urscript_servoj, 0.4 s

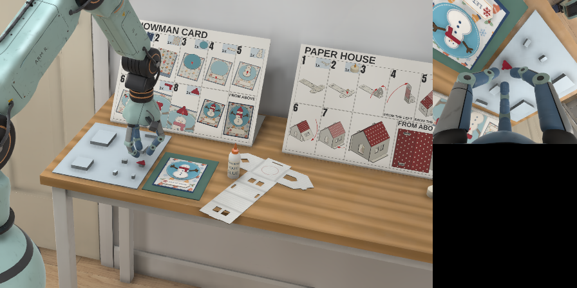R joints -6 41 94 -2 36 -112, 511 58 50, 0 0 -100, -49 87 0, 23, tips 0 -20 147, 16 10 147, -17 9 146. Torso joints 244. Base. Camera -719 -980 1014, 72 47 -50, 57 -82 5
servoj([-0.1082, 0.7134, 1.6353, -0.0346, 0.6297, -1.9497])
rq_move(214)
set_thumb([0.000, -0.020, 0.147])
set_index([0.016, 0.010, 0.147])
set_middle([-0.017, 0.009, 0.146])
set_torso([0.244])
set_base([0.000, 0.000, 0.0000])

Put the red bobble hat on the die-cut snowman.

servoj([-0.1106, 0.7255, 1.6328, -0.0343, 0.6225, -1.9594])
set_thumb([0.000, -0.019, 0.146])
set_index([0.017, 0.010, 0.147])
set_middle([-0.017, 0.010, 0.146])
set_base([0.000, 0.000, -0.0001])
